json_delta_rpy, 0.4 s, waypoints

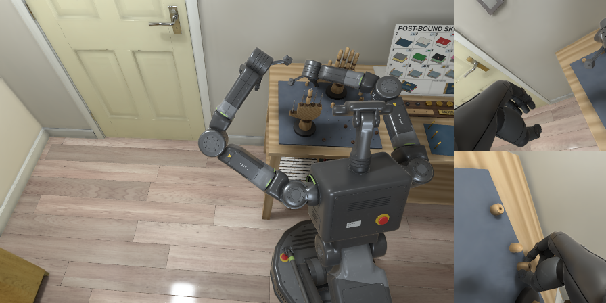R 718 -82 814, -5 -51 -86, 100 -4 -3, 0, tips 21 34 125, 20 61 126, 5 34 78, -8 31 73, -19 33 68. L 545 267 1035, 0 0 -100, -100 0 0, 29, tips 15 -25 124, 21 -69 125, 4 -69 125, -12 -70 122, -28 -72 109. Base. Camera -347 490 1917, 56 -6 -83, -16 -99 -4

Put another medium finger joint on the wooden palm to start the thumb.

{"right": {"position": {"x": -23.8, "y": 35.3, "z": 130.3}, "rotation": {"roll": 0.3, "pitch": 0.0, "yaw": 5.8}, "thumb": {"thumb_x": 0.9, "thumb_y": 10.7, "thumb_z": -3.0}, "index": {"index_x": 0.2, "index_y": -8.9, "index_z": -2.8}, "middle": {"middle_x": 0.0, "middle_y": -0.6, "middle_z": 0.9}, "ring": {"ring_x": -0.2, "ring_y": 0.0, "ring_z": 0.2}, "little": {"little_x": 1.0, "little_y": -0.2, "little_z": 0.2}}, "left": {"position": {"x": -0.2, "y": 0.4, "z": 0.1}, "thumb": {"thumb_x": 0.2, "thumb_y": 0.0, "thumb_z": 0.0}, "index": {"index_x": 0.0, "index_y": 0.1, "index_z": 0.0}, "middle": {"middle_x": 0.0, "middle_y": 0.1, "middle_z": 0.0}, "ring": {"ring_x": 0.0, "ring_y": 0.1, "ring_z": 0.0}, "little": {"little_x": 0.1, "little_y": 0.1, "little_z": 0.0}}, "base": {"forward": 0.1, "left": 0.2, "turn_left": 0.0}}
